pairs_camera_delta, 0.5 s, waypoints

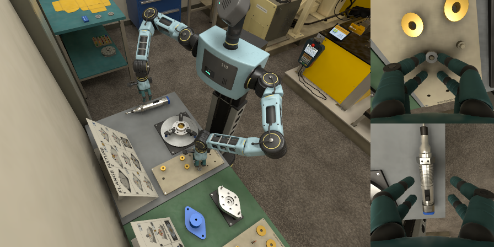R -247 -174 1323, -5 59 81, -43 -74 51, 59, tips 19 -38 131, 19 38 131, -19 37 131, -19 -38 131. L 71 202 1175, -5 59 81, -14 -81 58, 17, tips 18 15 131, 19 -18 131, -19 -16 131, -19 17 131. Base. Camera 1079, 5 -59 -81

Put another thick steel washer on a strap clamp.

R: position x=+0 y=+0 z=+0 rotation rx=+0.0 ry=+0.0 rz=+0.1 grip=+1 thumb thumb_x=+0 thumb_y=+0 thumb_z=-1 index index_x=+0 index_y=+1 index_z=+0 middle middle_x=+0 middle_y=+1 middle_z=+0 ring ring_x=+0 ring_y=-1 ring_z=+0 | L: position x=+1 y=+1 z=+1 rotation rx=+0.1 ry=+0.2 rz=-0.1 grip=-1 thumb thumb_x=+0 thumb_y=+0 thumb_z=+0 index index_x=+0 index_y=+1 index_z=+0 middle middle_x=+0 middle_y=+8 middle_z=+0 ring ring_x=+0 ring_y=-8 ring_z=+0 | base forward=+0 left=+0 turn_left=+0.0
